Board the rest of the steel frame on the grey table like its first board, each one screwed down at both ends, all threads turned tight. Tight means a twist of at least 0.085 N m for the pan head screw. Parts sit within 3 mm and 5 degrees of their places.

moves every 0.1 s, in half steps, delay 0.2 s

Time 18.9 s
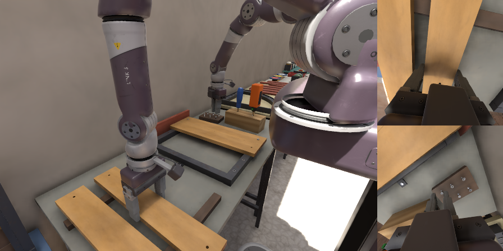C524 R538587484500600500450500587019e565476449 L474597337500600500563500577074e482470335

Le514504497
Le514502497
Le514504497
Le514504497
Le514504497
Le514504497
Le514504497
Le514504497
hold
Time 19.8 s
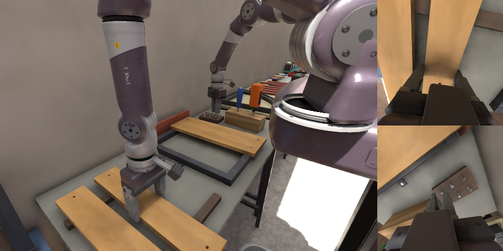C524 R538587484500600500450500587019e565476449 L474597337500600500563500577074e482470335

hold
L502476500
L506454506
L522448536
L539456567
L552474590500500500500
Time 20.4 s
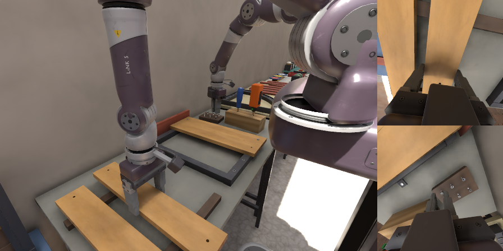C524 R538587484500600500450500587019e565476449 L476590340500600500563500577074e485464337

L555488600
L555496602
L555494604
L555494604
L555494606
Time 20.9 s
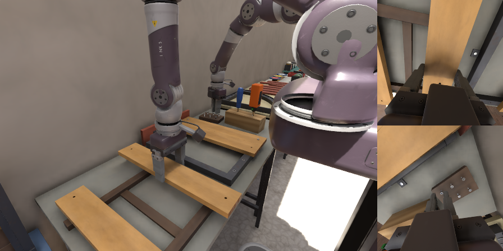C524 R538587484500600500450500587019e565476449 L490588365500600500563501578074e497461359

L555494606
L555494606500500500500
L553494604
L555498600
L550502586
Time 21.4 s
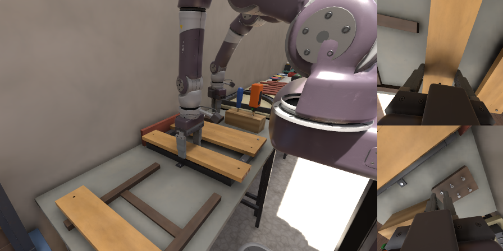C524 R538587484500600500450500587019e565476449 L504587391500600499562501578074e514462377

L539508569
L525514544
L511518519
L504512504
hold
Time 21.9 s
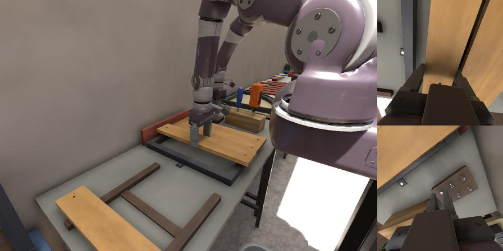C524 R538587484500600500450500587019e565476449 L513591407499600500563501578074e522467385

hold
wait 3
L498496496
hold
hold
hold
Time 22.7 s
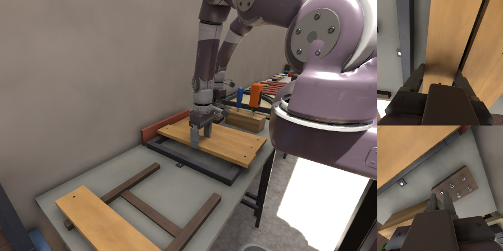C524 R538587484500600500450500587019e565476449 L513591407500600500563500578074e522468385

L496504502
L492512503
L492514505
L492510503
L494504504
